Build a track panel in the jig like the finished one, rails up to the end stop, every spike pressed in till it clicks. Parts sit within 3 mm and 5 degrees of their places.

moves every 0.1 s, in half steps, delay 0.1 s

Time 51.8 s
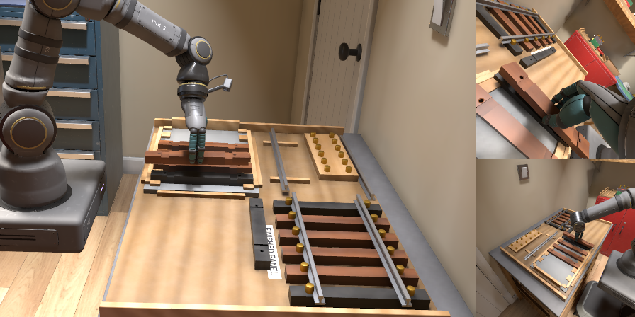C525 R486623525501600506506506400021t513524606i519558607m502557608e419542512

R505500641509500499500
R505500641509500499500
R505500641509500499500
R506504638509500499500
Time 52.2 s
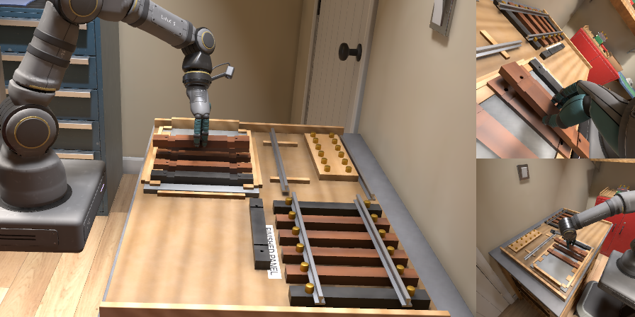C525 R486623551501599511506510401021t513524606i519558607m502557608e427546520

R504508632509500499500
R504516616
R503524595507500500500
R503530562
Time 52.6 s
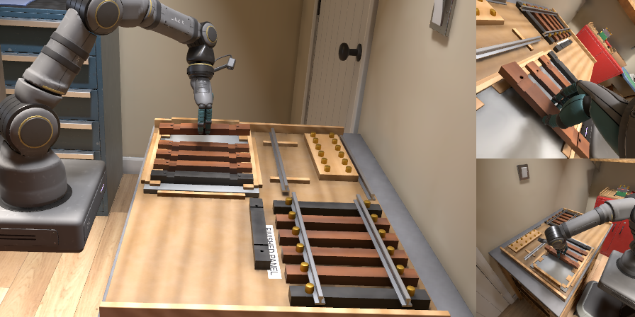C525 R487626569501599514506514401021t513524606i519558607m502557608e433553530

R502530534
hold
R501510502
hold
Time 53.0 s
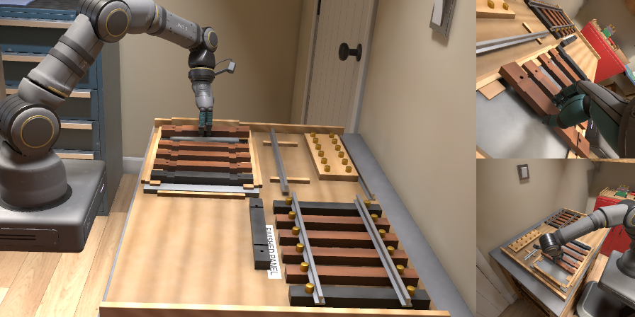C525 R487629572501599515506515401021t513524606i519558607m502557608e435556533

hold
hold
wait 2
R499504498503498501500
R499510498507496503500
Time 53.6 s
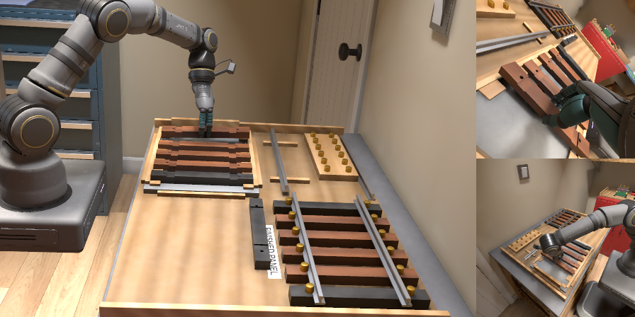C525 R487630572501599515506515401021t513524606i519558607m502557608e435556533

R499512498
R499510498
R499506498
R496504498
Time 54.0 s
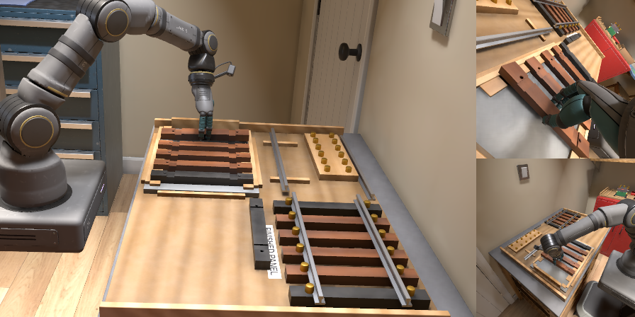C525 R487632572500598518507518402021t513524606i519558607m502557608e435556532

R496504498
R497504499501500502500
R499504498500500504500
R501502497
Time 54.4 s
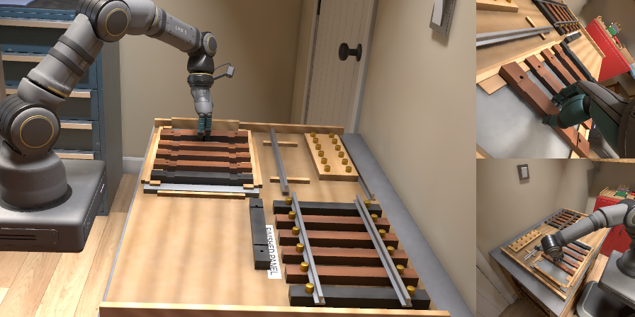C525 R486632572499598518507518402021t513524606i519558607m502557608e435556532

R501502494
R500502493498500501500
R501504494491500501500
R500504500481500500500
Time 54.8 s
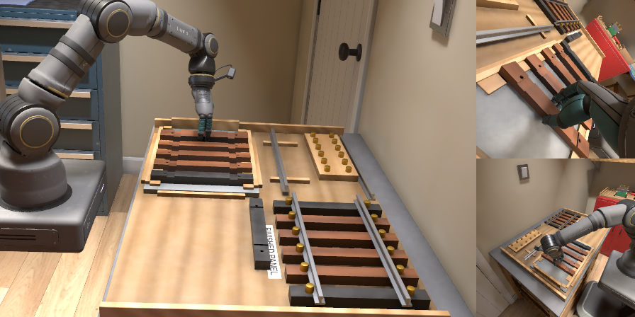C525 R487633572498599517507517402021t513523606i519557607m502557608e436556532

R500508504474500500500
R501508506471500499500
R500506504
hold
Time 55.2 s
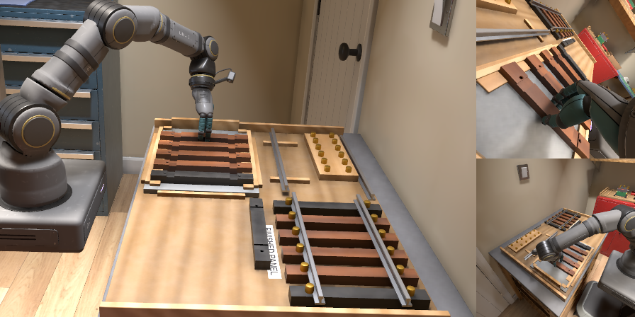C525 R487634573498600502507502400021t513523606i519557607m502557607e438562538

hold
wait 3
R502500499500500500500
hold
hold
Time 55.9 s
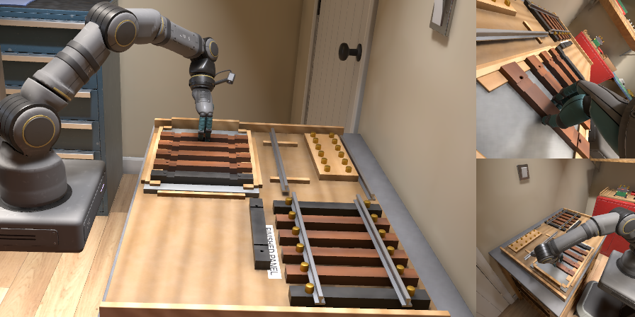C525 R487634573498600501507501400022t513522606i519557607m502557608e438563539

hold
Rt499505499i500494499m500495499
Rt500502500i500498500m500498500
Rt500499500i500501500m500501500
Ri500502500m500502500
Rt500499500i500502500m500502500
Rt500498499i500503499m500503499
Rt500494499i500504499m500504499
Rt500493499i499505499m501506499
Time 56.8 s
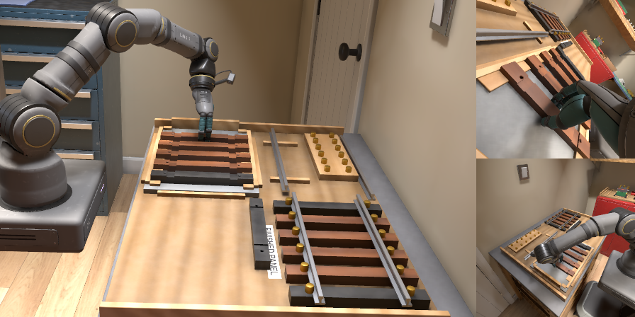C525 R487634573498600501507501400030t513518606i519561606m502561607e438563539

Rt500496499i499502499m501502499
Rt500500499i499500499
Ri500498500m501498499
R499488498i500499500
R499468498i500499500
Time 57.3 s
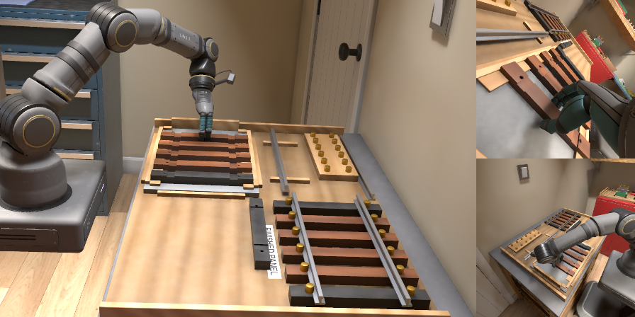C525 R487634573498600501507501400033t513517605i518562606m503562606e438563539

R503446489500496500500
R509430473500488500500
R517434447500478500500e480454453
R522454422500466500500e473446439
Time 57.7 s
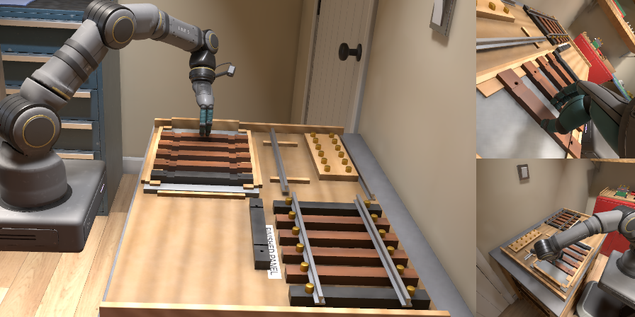C525 R487626571498600501510501401032t513517605i518561605m504562606e436558535

R528476405499458498500e468444430
R531490395499452498500
R534496392499452498500
R534500392500450500500
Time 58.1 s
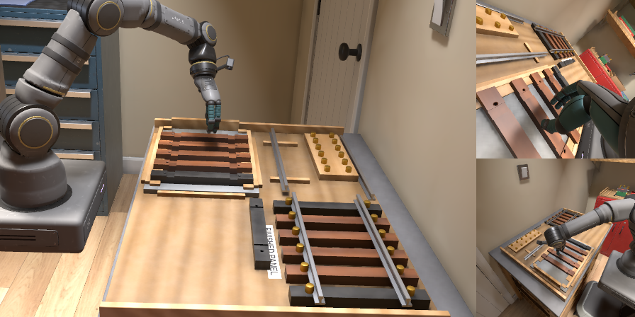C525 R492622556499600501532501405032t513517605i518561605m504562606e430549524

R534502392500452500500
R534504392500452500500
R533504390499452498500
R533506390499450498500
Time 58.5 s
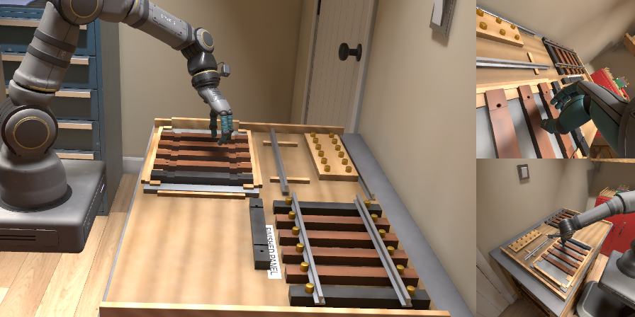C525 R497623539498600500557501418032t513517605i518561605m504562606e422544514

R533508390499450498500
R534508392500450500500
R534510392500452500500
R535510391500452500500
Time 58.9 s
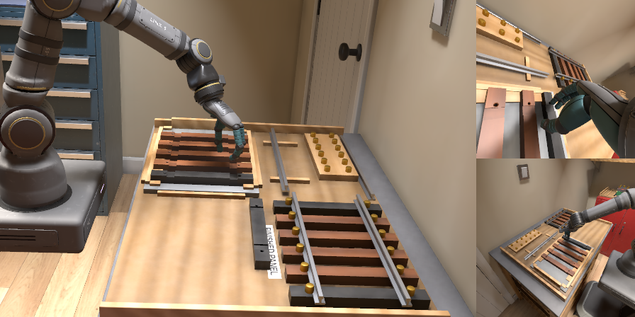C525 R503624519499600500579501439032t513517605i518561605m504562606e416541508

R534512392500452500500
R534512392502450499500
R534514392501450497500
R535514391501450497500
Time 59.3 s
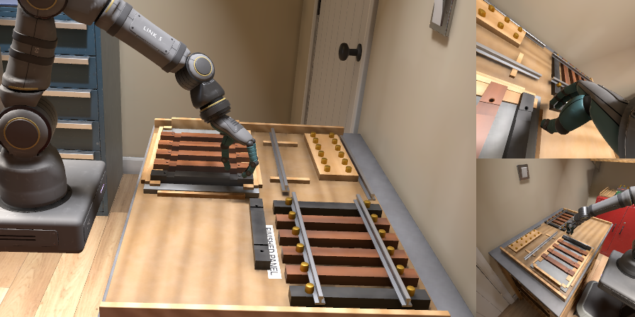C525 R509626502498600501593502463032t513517605i518561605m504562606e416541505

R535514391499452498500
R535512391498452497500
R533512399498454497500
R529512411501460497500
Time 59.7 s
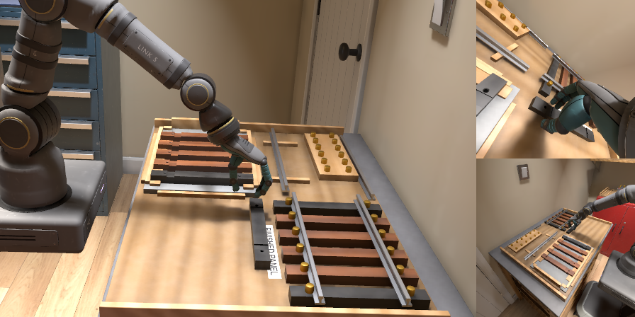C525 R514629485499600500599501488032t513517605i518561605m504562606e421543498

R524508429501468497500
R518506449501476497500
R510504468501484497500
hold
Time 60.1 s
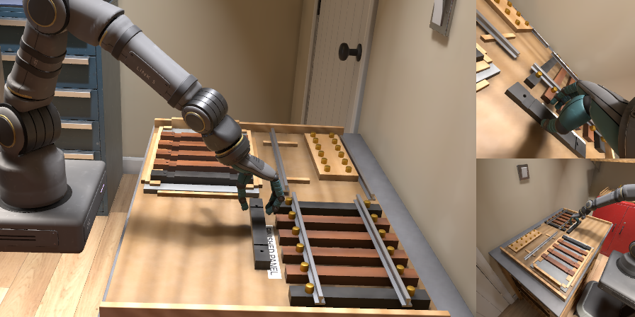C525 R517630476500600500600500502032t513517605i518561605m504562606e425545490

R503500493500496500500
hold
hold
hold
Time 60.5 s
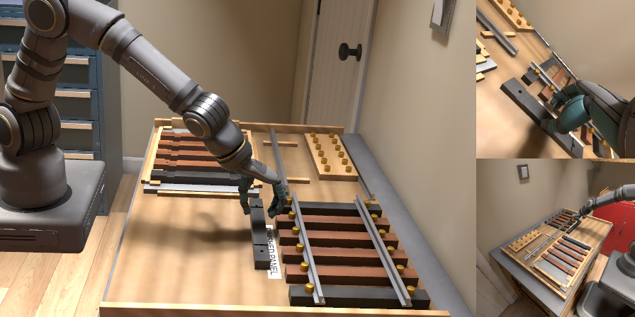C525 R518630475500600500600500505032t513517605i518561605m504562606e425546489

hold
hold
hold
R500500500
R498502501
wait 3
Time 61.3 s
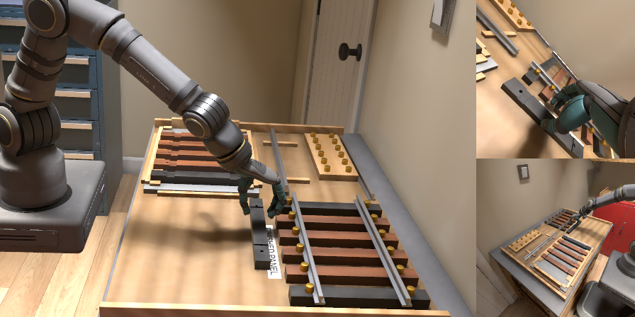C525 R517630475500600500600500505032t513517605i518561605m504562606e425545489

R500514500
R500530500
R500538500
R500536500
R500526500
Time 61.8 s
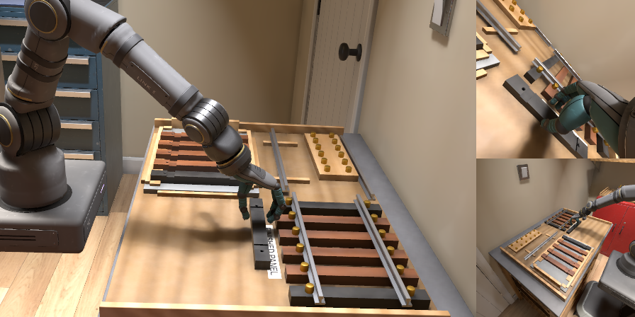C525 R517635475500600500600500505032t513517605i518561605m504562606e427547487

hold
hold
hold
hold
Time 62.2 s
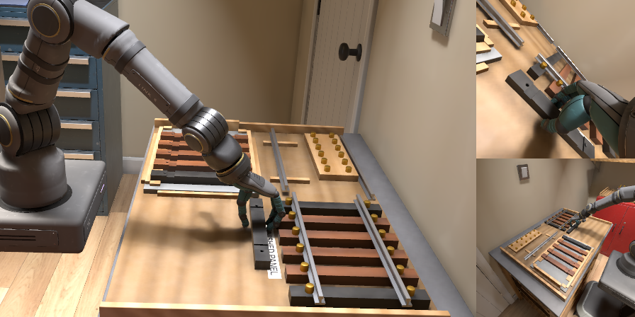C525 R517637475500600500600500505032t513517605i518561605m504562606e428547487

Rt500506500i500494500m500494500
Rt501510500i500495501m500494501
Rt501510500i500495501m500494501
Rt501509500i500495501m500493500
Rt501513499i500494500m499492499
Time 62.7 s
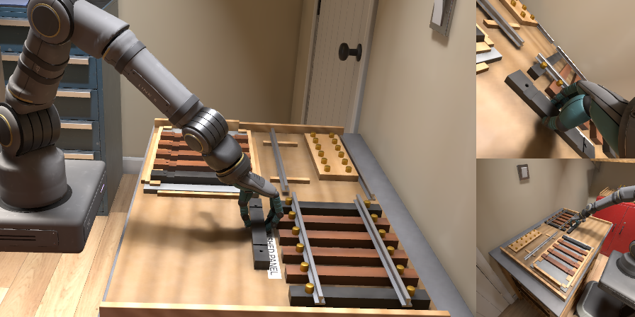C525 R517637475500600500600500505023t513522605i518558607m504557607e428547487

Rt501516497i500492499m499492498
hold
Rt500516496
Rt499516496
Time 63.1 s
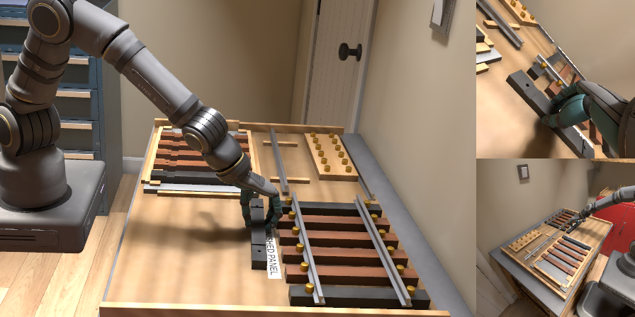C525 R517637475500600500600500505021t514523606i518557607m502556608e428547487

hold
hold
R501482502500502500500
R500460507500504500500
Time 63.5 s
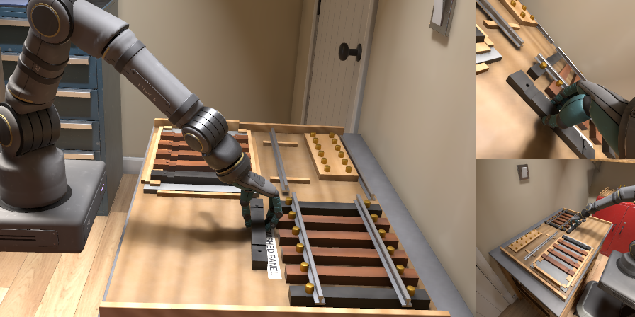C525 R517637475500600500600500505021t513523606i518557607m502556608e428547487

R495432529501512502500
R487416555499522503500
R480426585500534504500
R476446605500542504500
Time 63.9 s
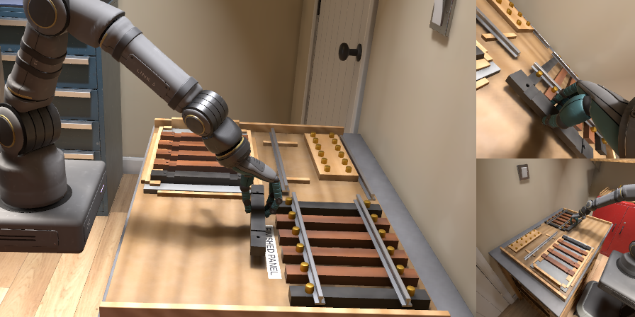C525 R516627480499600500600501498021t513523606i518557607m502556608e422543496

R472470614502548503500
R471484620502550503500
R471492620502550503500
R474496620502550503500
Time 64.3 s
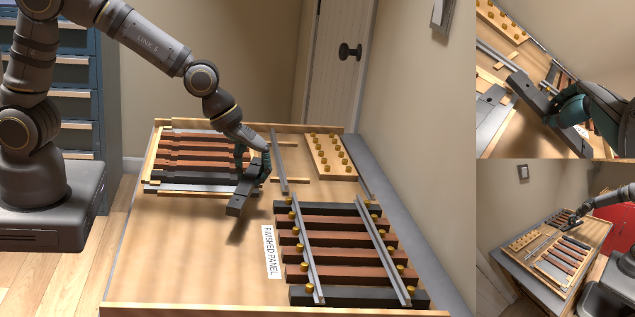C525 R511622501496600502595504470021t513523606i518557607m502556608e416541504

R474498620502550503500
R474498620504552502500
R472498621503552501500
R471500620504552502500
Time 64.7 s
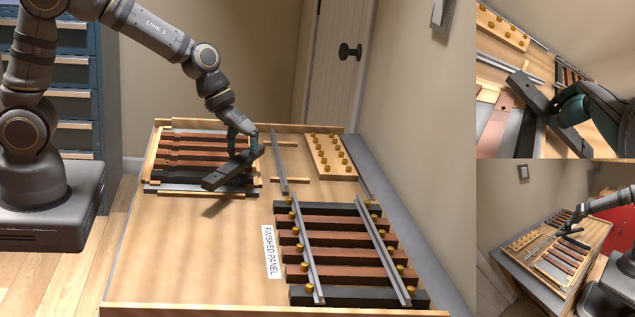C525 R507622519495600504585506448021t513523606i518557607m502556608e417541508

R472500621504550502500
R471500620504550502500
R469498621504550502500
R469498621504550502500
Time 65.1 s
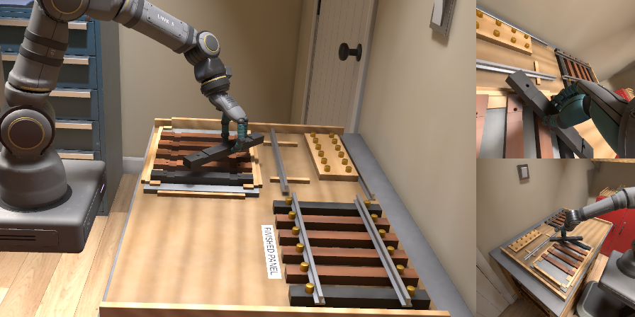C525 R502622538496600507567508426021t513523606i518557607m502556608e424544514

R469500621504548502500
R469500621506548501500
R469500621506548501500e552548564
R469500621506550501500
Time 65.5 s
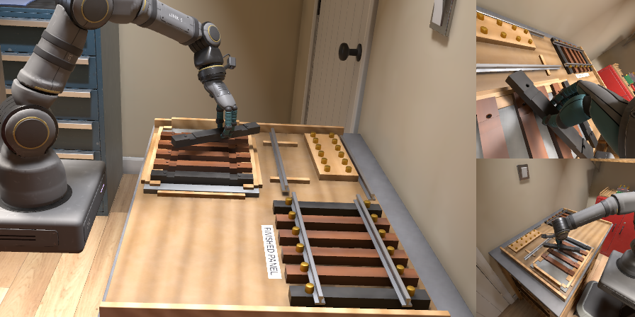C525 R497622558497599510544510411021t513523606i518557607m502556608e432550524

R470504618506548501500
R471510615506546501500
R474520601506540501500
R478530582504534500500
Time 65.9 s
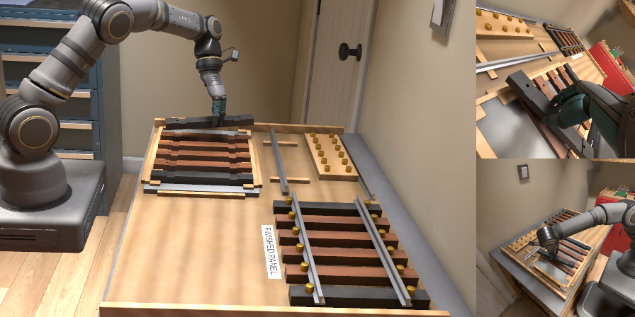C525 R492623578500599513519513403021t513523606i518557607m502556608e438561536

R486534553503524501500
R494532528
R497522511
R499512503
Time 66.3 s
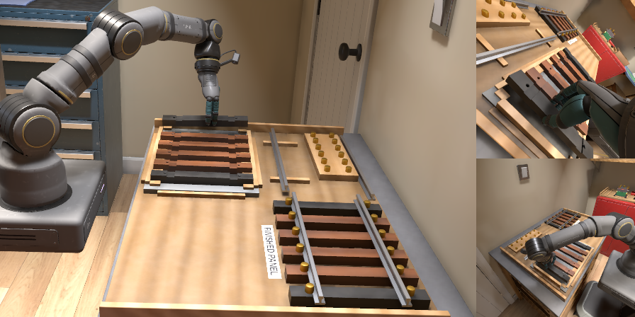C525 R490628586501599514506514401021t513523606i518557607m502556608e440568542

hold
R501500497
hold
hold
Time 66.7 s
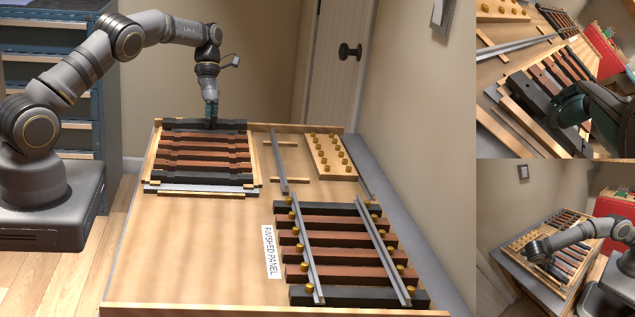C525 R490629587501599515506514401021t513523606i518557607m502556608e440568542

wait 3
R501496497
hold
hold
R501498497
hold
hold
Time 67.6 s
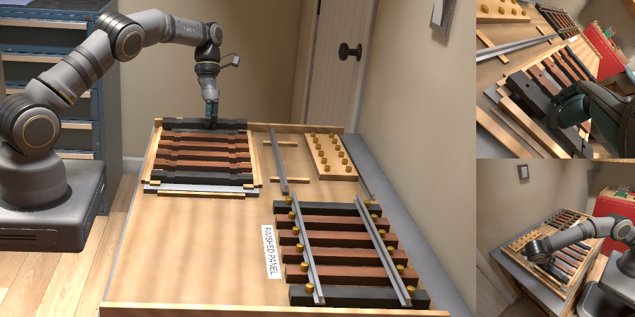C525 R490629587501599515506515401021t513523606i518557607m502556608e440568542

R502504496503498501500
R504508495506498501500
R506512494507498503500
R502512496
R501508497
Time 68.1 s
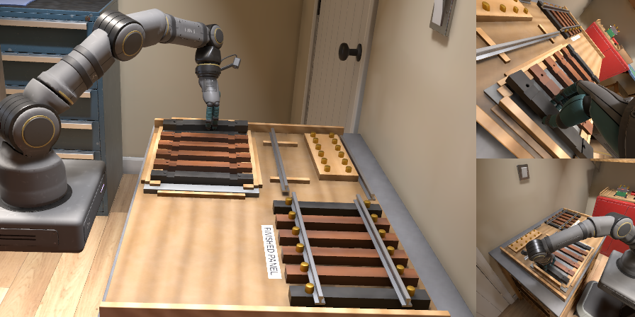C525 R491630586500598517507517402021t513523606i518557607m502556608e441567541

R496506498
hold
R496502498499500503500
R499502498
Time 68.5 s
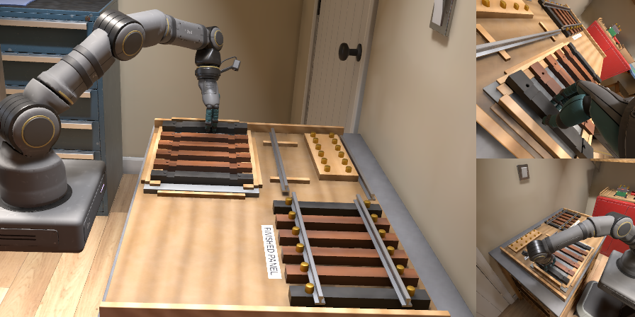C525 R490631586499598517507517402021t513523606i518557607m502556608e441567541

R501504497500500504500
R501504494
R500502493498500501500
R500502496488500500500
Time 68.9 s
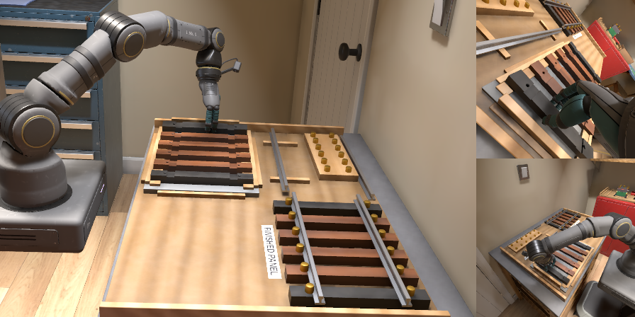C525 R490632586498599517507517402021t513523606i518557607m502556608e441567541

R500504500479500501500
R500508504474500500500
R501510506473500498500
R500508504480500498500
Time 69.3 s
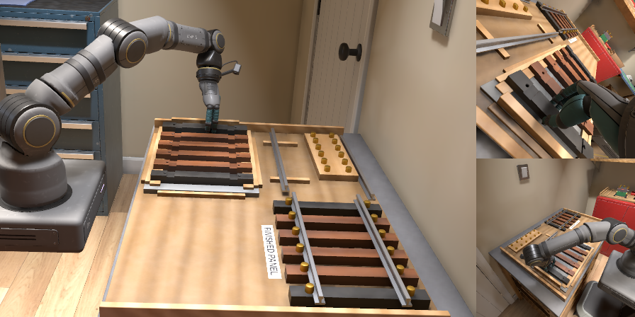C525 R490633586498600504507504400021t513523606i518557607m502556607e442574546

hold
hold
hold
hold
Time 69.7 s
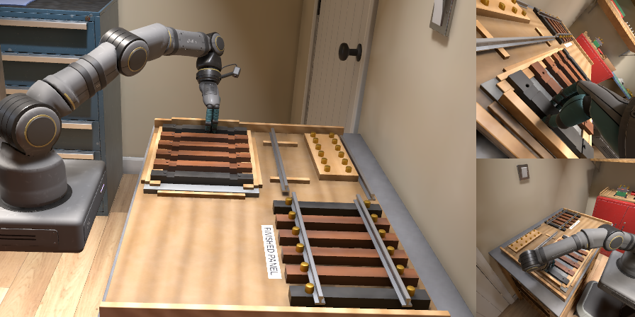C525 R490634587499600501507501400021t513523606i518557607m502556607e442578548

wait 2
R502498499t499503499i500497499m500496499
R502496499t500499500i500499500m500499500
R501492497i500501500m500501500
R499488498t500499500i500502500m500502500
R500482496t500499500i500503500m500503500
R500478493t500498500i500503500m500503500
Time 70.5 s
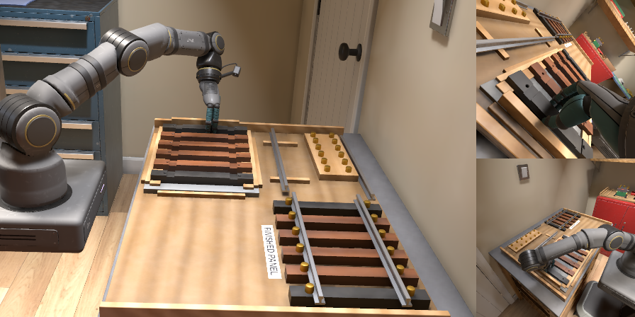C525 R490632587499600501507501400026t513520606i518559607m502558608e442577548

R500480493t500494499i500505499m501506499
Rt500497498i499502498m501502498
Rt500499498i499500498m501500498
Rt500502499
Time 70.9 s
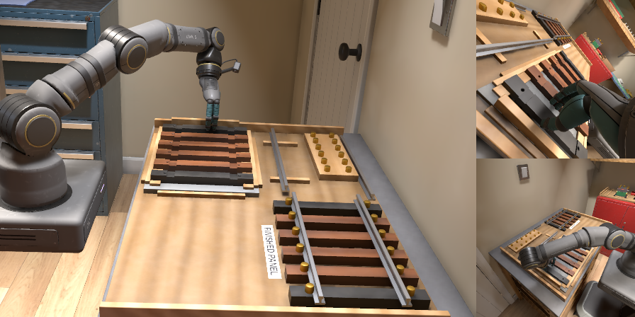C525 R490630586499600501507501400032t512517605i518562606m503562606e441576548

Ri500499500
Ri500499500m500499500
R502490496498498501500t500503500m500498500
R507472493498496501500t501509498i500495499m500496499
R525458484497488499500t500501500i500499500m500499500
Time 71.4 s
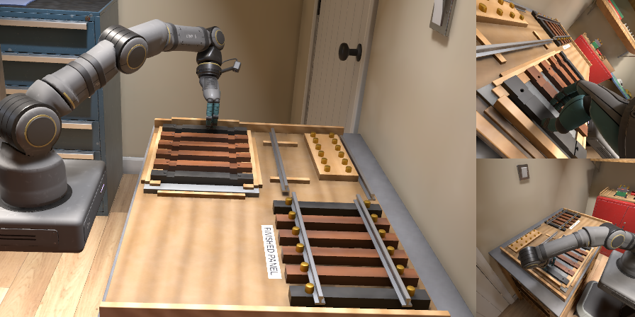C525 R491629586498600500508500400026t513521604i518559605m503559606e441576548

R549452469494476499500
R573460454491464496500
R586474446488458496500
R592486443488454496500
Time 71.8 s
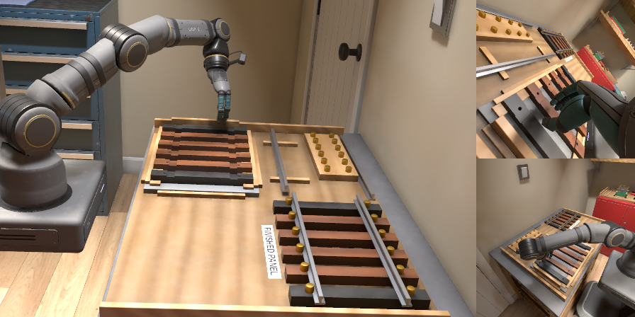C525 R500622580500600496524496403026t513520605i518559605m503559606e442574545

R593494442488452496500
R595496441487452494500
R594498439489452493500
R592498440489452493500e514474458
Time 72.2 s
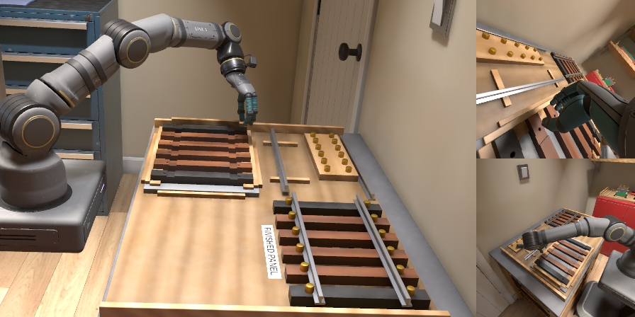C525 R515622570504599489548489413026t513520605i518559605m503559606e444571541

R592500440490452492500
R592498440489452490500
R593500442491452489500
R592498440491452489500
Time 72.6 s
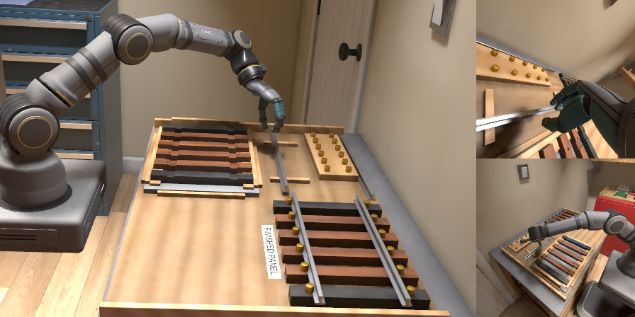C525 R531622561512598486569481430026t513520605i518559605m503559606e446567534

R592500440493454488500
R591498438494454487500
R591500438495452489500
R593498437495452489500
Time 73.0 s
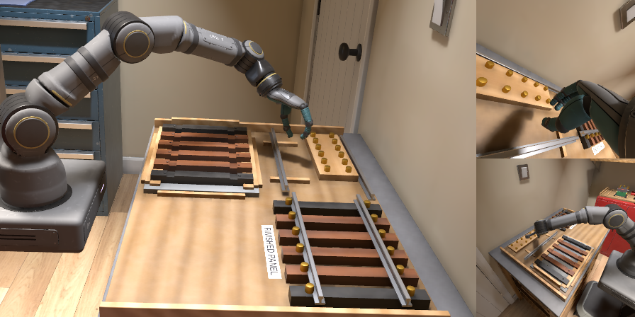C525 R546622552522597486583474450026t513520605i518559605m503559606e448565527

R593498437495452489500
R593498437496452486500
R594500439498452485500
R594504439499452487500
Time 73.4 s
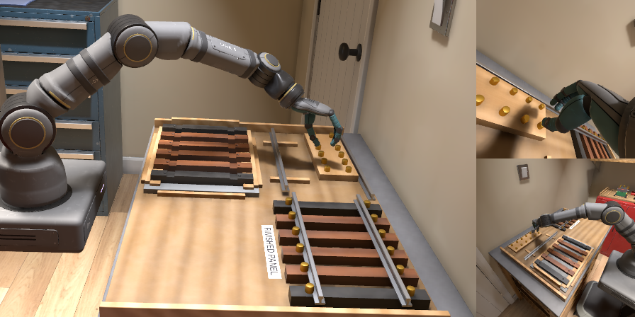C525 R561622542531595490591467475026t513520605i518559605m503559606e452566520

R592512440500454486500
R583524444501458487500
R571538451501464487500
R552544463502474492500
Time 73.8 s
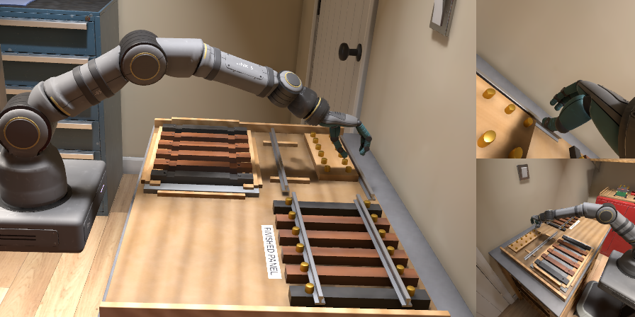C525 R575625534538592498592462498026t513520605i518559605m503559606e459573511

R531544478
R514532489501494497500
hold
hold
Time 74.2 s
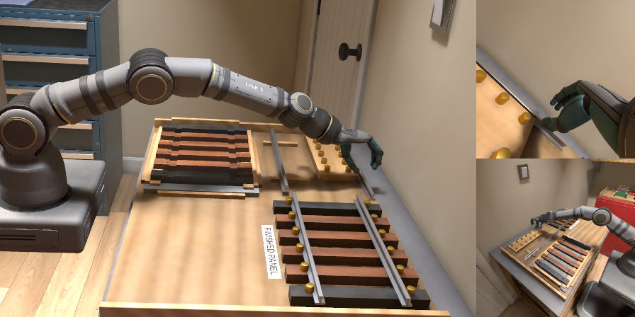C525 R579631531540591501591460503026t513520605i518559605m503559606e462579509

hold
hold
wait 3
R501512497t500505500i500495500m500494500
R502526496
